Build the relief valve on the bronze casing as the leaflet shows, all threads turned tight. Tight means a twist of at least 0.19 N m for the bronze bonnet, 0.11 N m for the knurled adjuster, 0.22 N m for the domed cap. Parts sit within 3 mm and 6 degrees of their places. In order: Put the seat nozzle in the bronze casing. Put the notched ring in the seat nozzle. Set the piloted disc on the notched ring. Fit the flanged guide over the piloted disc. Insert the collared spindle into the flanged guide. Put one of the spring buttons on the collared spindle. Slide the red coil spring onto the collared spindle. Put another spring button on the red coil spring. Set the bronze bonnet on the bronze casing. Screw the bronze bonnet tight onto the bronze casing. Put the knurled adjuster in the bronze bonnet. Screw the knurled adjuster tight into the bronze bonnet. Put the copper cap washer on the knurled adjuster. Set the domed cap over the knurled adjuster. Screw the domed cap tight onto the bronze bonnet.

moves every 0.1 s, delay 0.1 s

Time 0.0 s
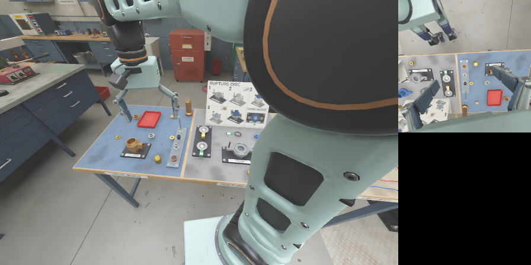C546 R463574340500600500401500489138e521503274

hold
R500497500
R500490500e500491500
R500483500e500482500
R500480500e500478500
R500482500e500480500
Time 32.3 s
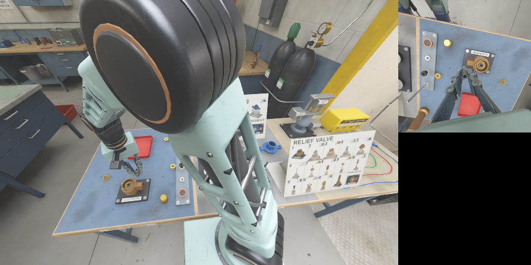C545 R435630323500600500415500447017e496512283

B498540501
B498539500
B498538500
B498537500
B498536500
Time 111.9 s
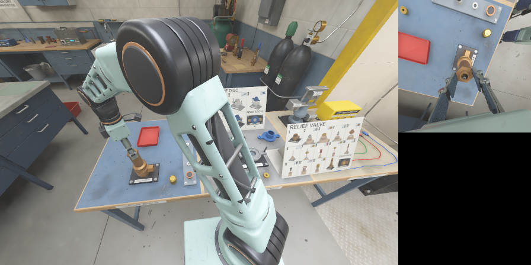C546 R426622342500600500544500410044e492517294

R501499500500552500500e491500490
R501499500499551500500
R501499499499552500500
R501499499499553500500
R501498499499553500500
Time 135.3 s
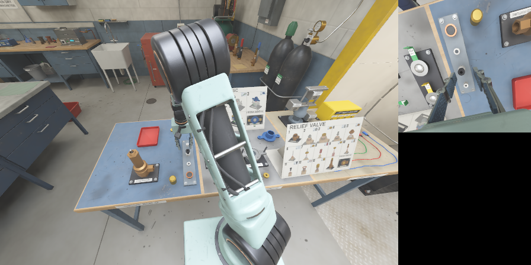C546 R483649371500600499402500480049e498521308

R503503502
hold
hold
hold
hold
R500507500500500500491
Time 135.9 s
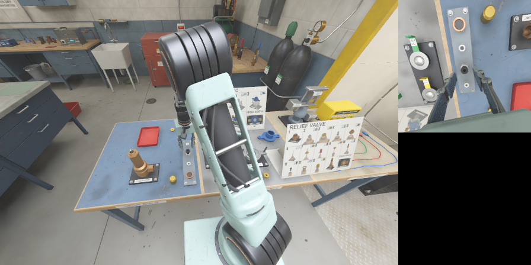C546 R484650372500600500403500474049e499521309

R500515501
R500518501
R500517501
R500514500
R500511500
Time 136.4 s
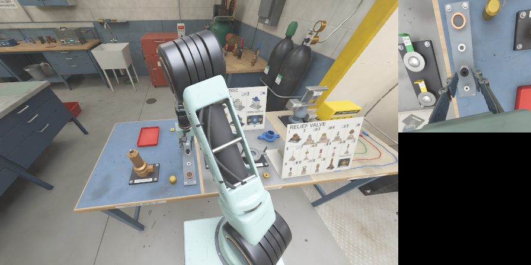C545 R484658372500600500403500474040e497525313

R500506500
hold
hold
R500500500500500500472
hold
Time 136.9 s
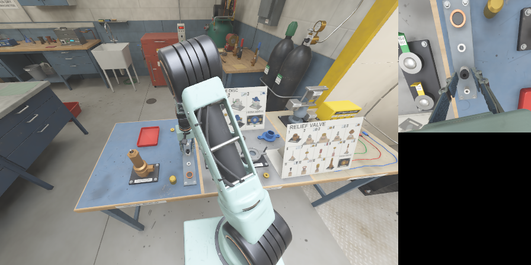C545 R484660372500600500403500474039e497526314

hold
hold
hold
hold
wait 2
R500492500
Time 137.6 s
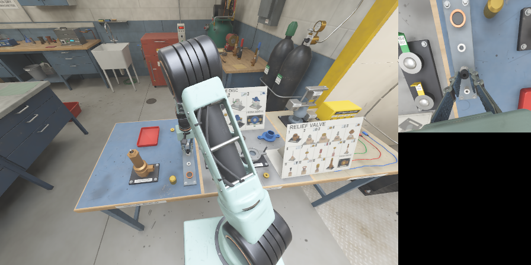C546 R484660372500600500403500474024e497526314

R500485500500499500500
R500480500500492500500
R498479499500484500500e505491490
R492475494500475500500
R484470489500467500500
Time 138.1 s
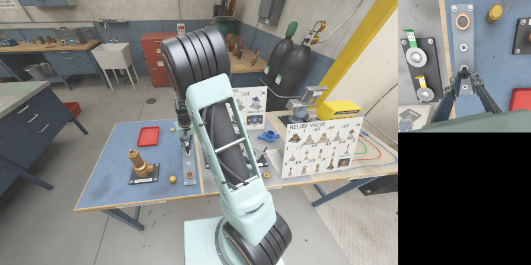C546 R484651372500600500409500459024e500520308

R479468485500459499500
R475469483500455500500
R473469481499454500500
R473468481499454500500
R472469481500453500500
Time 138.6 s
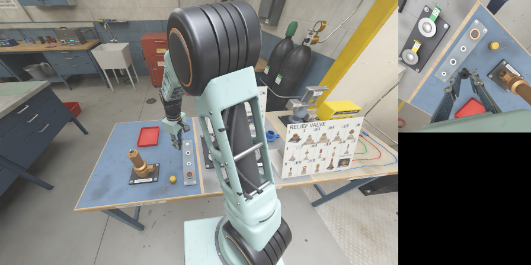C546 R471634363500600500467500406024e506513299

R471469480500452500500
R471470480499452500500
R471470480499453500500
R472471481500453500500
R471470480500453501500
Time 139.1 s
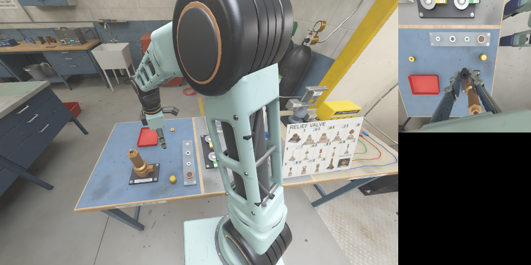C546 R455618352500600500553500415024e509510293

R470472480499453500500
R468474481499453500500e494501497
R465480482500452500500e490503500
R465487483500454500500e489505504
R469494488500461500500
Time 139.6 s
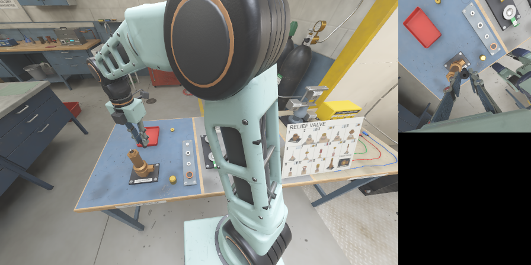C545 R438604342501600501599499488024e505511292

R473500492499468501500
R480503495499478501500
R487503498500487501500
R493502499500494501500
hold
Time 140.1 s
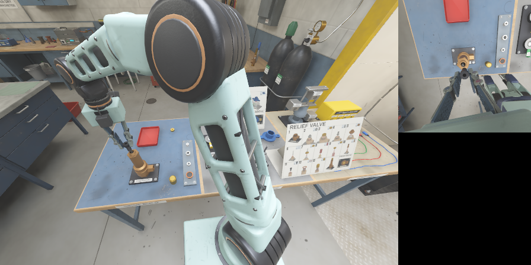C546 R427604339500600500595500533024e500514296

R500500500500500500500
hold
hold
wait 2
R499502505
R499505510
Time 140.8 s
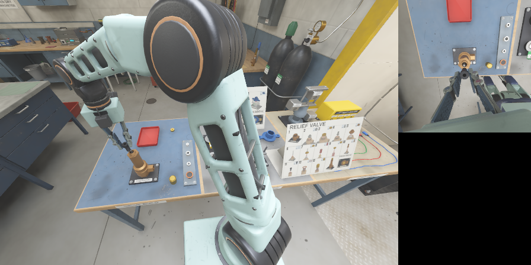C545 R426605339500600500594500533024e500514297

R499507509
R499507504
R500506500
R500508499
R500510499
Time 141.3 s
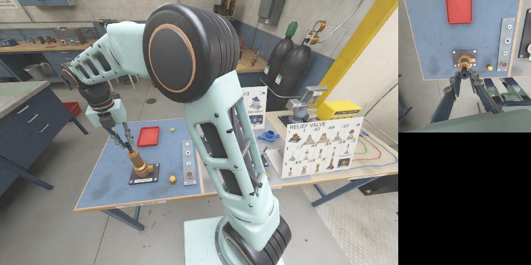C545 R426609342500600500594500533024e499516299

R500512499
R501512500
R501511500
R500510500
R500508500
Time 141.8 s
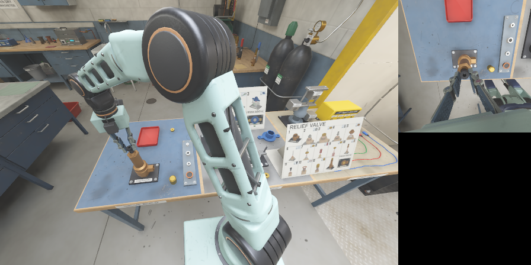C546 R426615341500600500594500533024e498517300

R500505500
R500502500500502500500
R500502500500516500500
R500502500500532500500
R500502500500539500500
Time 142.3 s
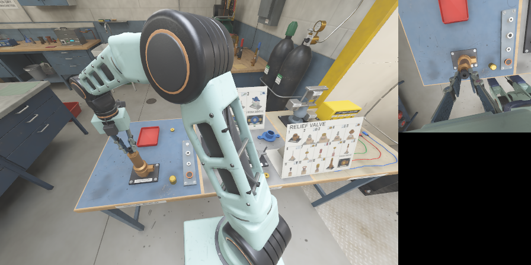C545 R426616341500600500600500510024e497517299

R500502500500537500500
R500499500500524500500
R500495500
R501495500500502500500
hold
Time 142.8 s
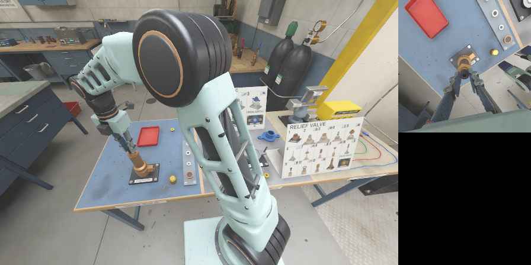C546 R426616341500600500597500474024e497516297

hold
R500498500500508500500
R500500500500518500500
R500500500500534500500
R500501500500548500500e493499490
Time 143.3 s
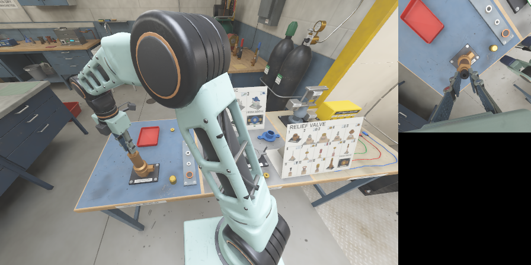C546 R426616341500600500586500449024e495516296

R500500500500554500500
R501500500500555499500
R501500499500555499500
R501500499500556500500
R501500499500556500500
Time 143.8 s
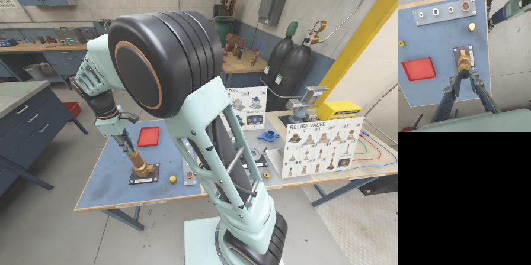C546 R426616342499600500499500400024e492516291

R501500499500554499500
R501500499499555499500
R501500498499555500500
R501500498500555500500e492501489
R501500498500555500500
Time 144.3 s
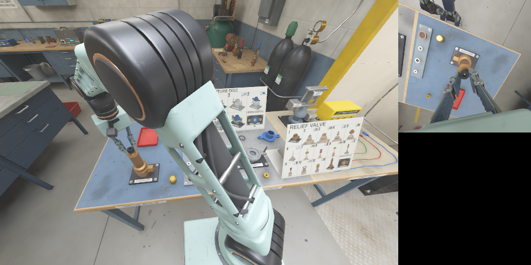C546 R426616342500600500414500450024e489516287

R500500498500555500500
R500500498499556500500
R500500498499556500500
R500500498500555500500
R500500498500555500500
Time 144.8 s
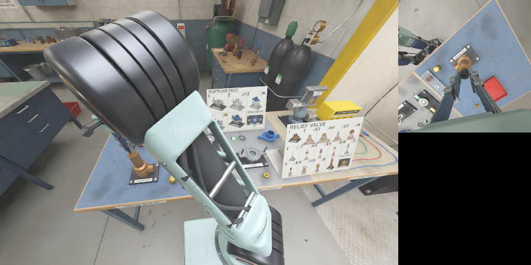C546 R426616342500600501413500549024e485517283

R499500498499556500500
R499500498499555500500e489504489
R499500498500556500500
R499500498500555500500
R499500499500551500500
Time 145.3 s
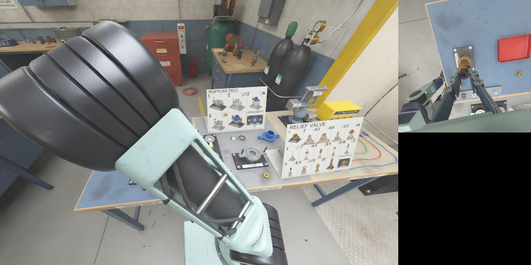C546 R426616342500600500500500600024e480519277

R499500499500531500500
R499500499500511500500
hold
hold
R499500499500500500512
hold
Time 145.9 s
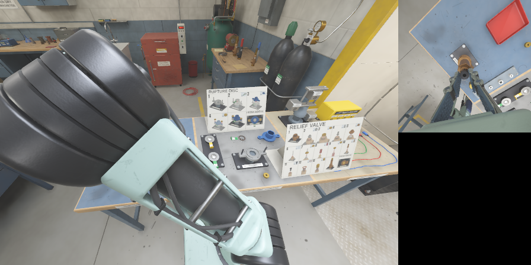C546 R426616341500600500528500596024e479520276

hold
hold
R500500501500496500500
R500500500500477500500
R500500500500457500500
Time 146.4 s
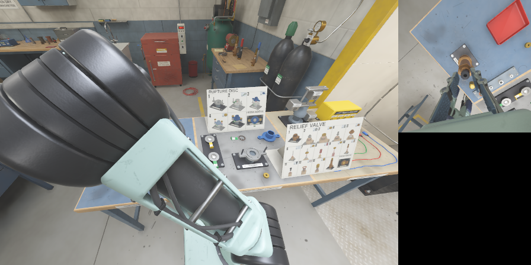C545 R426616341500600500522500598036e480519277

R501500500500448500500
R500500500500448500500
R500500500500447500500
R500500501500447500500
R500499501500447500500e505499507
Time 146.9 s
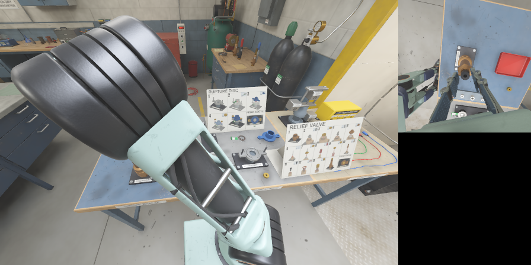C545 R426616341500600500431500573036e484517282

R500499500500448500500
R500500499500447500500
R501501500500448500500
R500500500500447500500
R500500500500446500500
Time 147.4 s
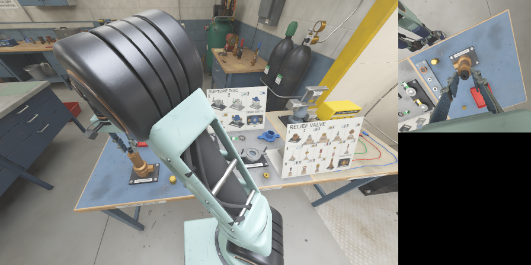C546 R426616341500600500401500483036e488516286

R500500500500447500500
R500500500500447500500
R500500500500447500500
R500500500500447500500
R500500500500447500500e503500505
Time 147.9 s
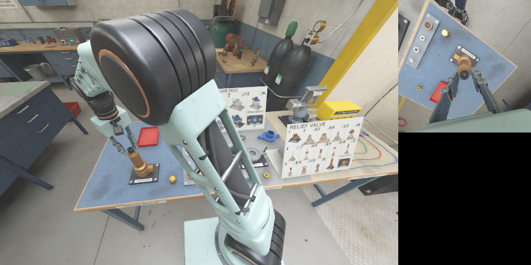C545 R426616341500600500461500408036e491516291

R500500500500447500500
R500500500500447500500
R501500501500447500500
R500500500500447500500
R500500499500447500500
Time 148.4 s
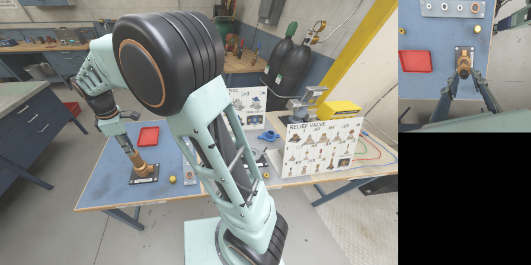C546 R426616341500600500556500417036e494516295

R500500500500448500500
R500500500500447500500
R500500500500447500500
R500500500500449500500
R500500500500461500500
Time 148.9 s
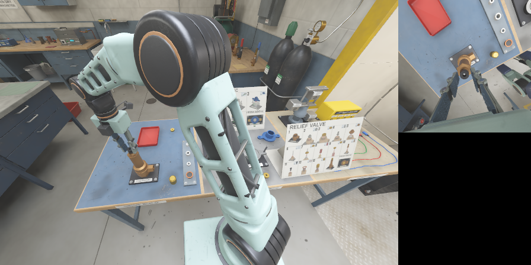C545 R426616341500600500600500502036e497517299

R500500500500475501500e501500501
R500500500500488500500
R500500500
hold
hold
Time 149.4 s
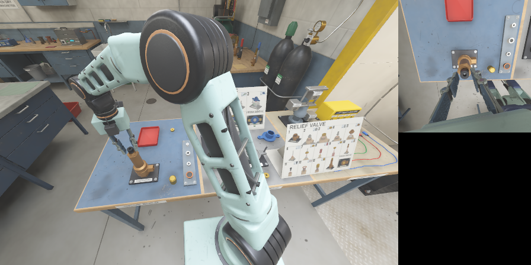C545 R426616341500600500594500534036e497517300

R500500500500501500476
hold
hold
hold
hold
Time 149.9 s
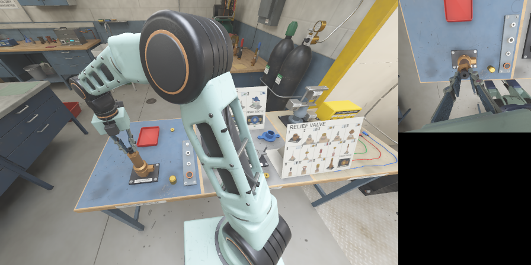C546 R426616341500600500594500533024e497517300

hold
R500500500500503501500
R500500500500522501500
R500500500500543500500
R500500500500553500500
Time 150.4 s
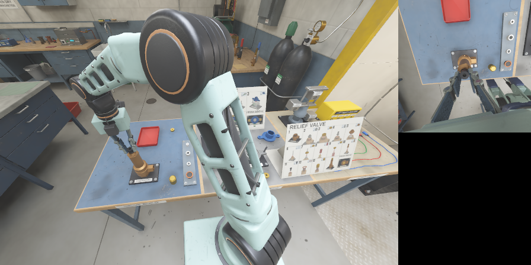C545 R426616341500600500599500511023e497516298

R500500500500555500500
R500500500500555500500
R500500500500554500500
R500500500500555500500
R501500500500555500500
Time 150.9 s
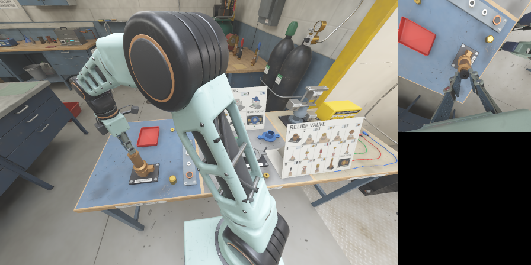C546 R426616341500600500562500421023e494516294

R501500499500555500500
R501500499500555500500e492500490
R501500499499554500500
R501500499499554500500
R501500499499554499500
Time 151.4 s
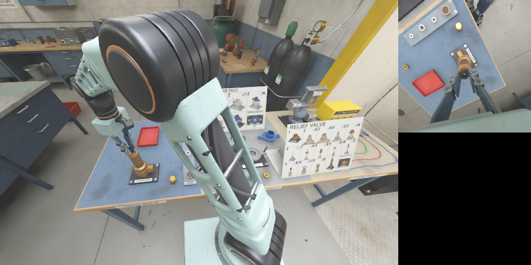C546 R426616342499600500463500407023e491516289

R501500498499553499500
R501500498500554500500
R500500498500554500500
R500500498499554500500e491502490
R500499498499555500500
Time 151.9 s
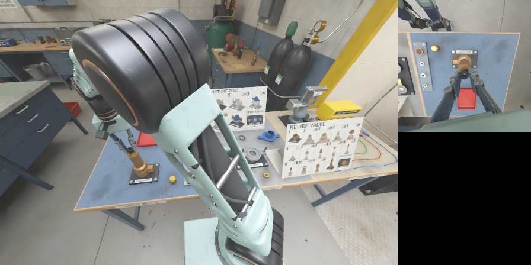C546 R426616342500600501402500482023e487517285

R500499498500555500500
R500499498500555500500
R499499498499554500500
R499499498499554500500
R499499498500554500500
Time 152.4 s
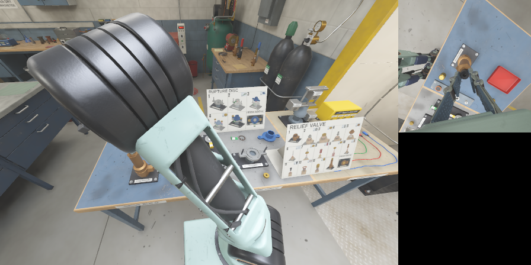C546 R426616342500600500434500575023e483518281

R499499498500554500500
R499499498500554500500
R499499498500551500500e489505489
R499499499500531500500
R499499499500510500500
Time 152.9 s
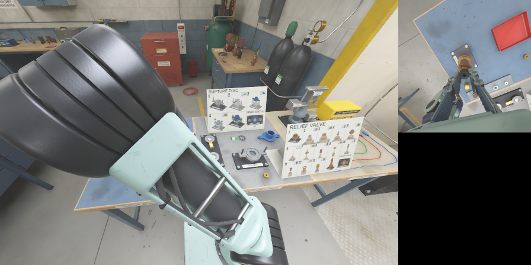C546 R426616341500600500524500597023e479520276

hold
hold
R499499499500500500512
hold
hold
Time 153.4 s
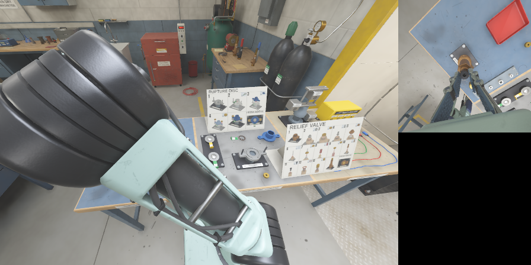C546 R426616341500600500528500596030e479520276

hold
R500500501500488500500
R500500500500467500500
R500500500500452500500
R500500500500447500500
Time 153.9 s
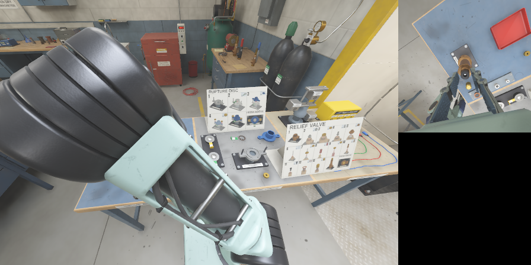C545 R426616341500600500496500600036e481519278

R500500500500446500500
R500500500500446500500
R500500500500448500500
R500500500500447500500
R500500500500447500500
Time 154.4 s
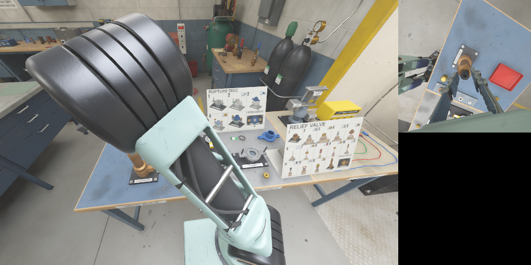C546 R426616341500600501413500550036e486517283

R500500500500448500500e504499506
R500500500500448500500
R500500500500448500500
R501500500500447500500
R500499500500446500500
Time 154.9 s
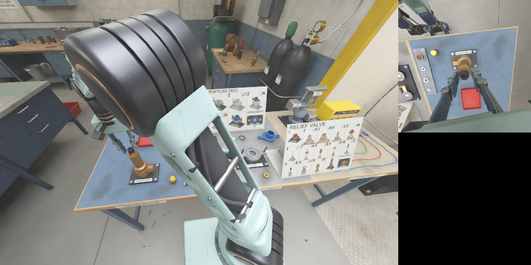C545 R426616341500600500411500455036e489516287

R500500500500447500500
R500500500500448500500
R500500500500448500500
R500500500500446500500
R500500500500447500500
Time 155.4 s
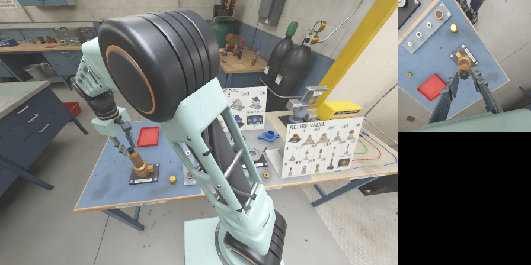C545 R426616341500600500490500400036e492516292

R500500500500448500500e503501505
R500500500500447500500
R500500500500447500500
R500500500500447500500
R500500500500447500500
